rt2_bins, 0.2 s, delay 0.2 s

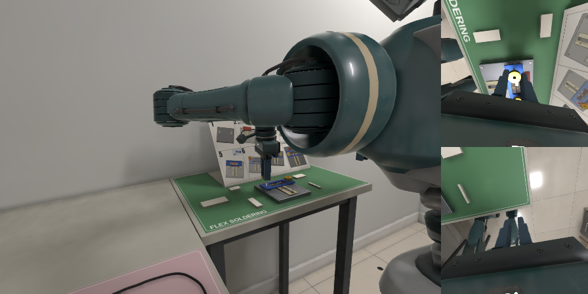R 308 -172 956, -1 0 -100, 17 -98 0, 15. L 376 147 914, 0 0 -100, 99 -17 0, 24. Base. Camera -232 440 1161, 95 -22 -21, -24 -97 -6

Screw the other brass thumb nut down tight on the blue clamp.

0 128 128 128 128 128 128 219 128 128 128 128 128 128 254 128 128 128
